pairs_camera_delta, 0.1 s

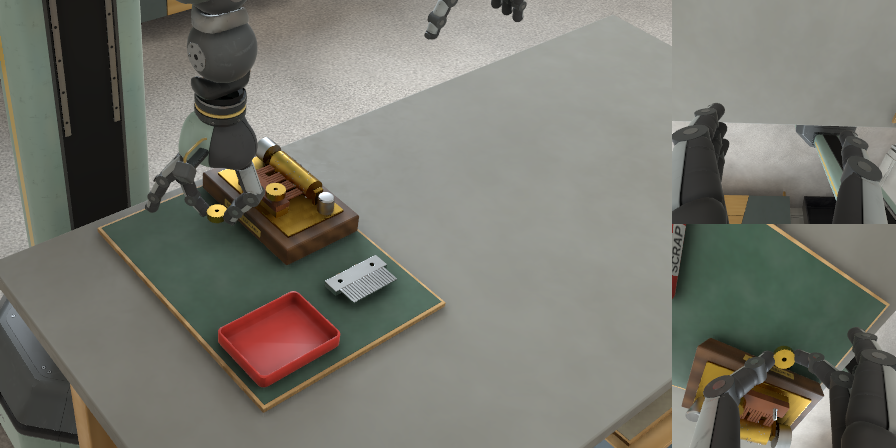R -150 -19 1192, -11 75 65, -95 -28 17, 18, tips 0 -19 144, 23 78 145, 0 17 146, -23 89 140. L 198 -302 1378, -9 75 65, -80 34 -50, 126, tips 0 76 145, 23 -74 147, 0 -74 147, -23 -74 147. Base. Camera 830, 8 -75 -65

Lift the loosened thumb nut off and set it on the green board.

R: position x=-1 y=+10 z=+9 rotation rx=-1.4 ry=+11.1 rz=+8.4 grip=-15 thumb thumb_x=+0 thumb_y=+8 thumb_z=-3 index index_x=+0 index_y=+0 index_z=+0 middle middle_x=+0 middle_y=-14 middle_z=-5 ring ring_x=+0 ring_y=+0 ring_z=+0 | L: position x=+0 y=+0 z=+0 | base forward=+0 left=+0 turn_left=+0.0
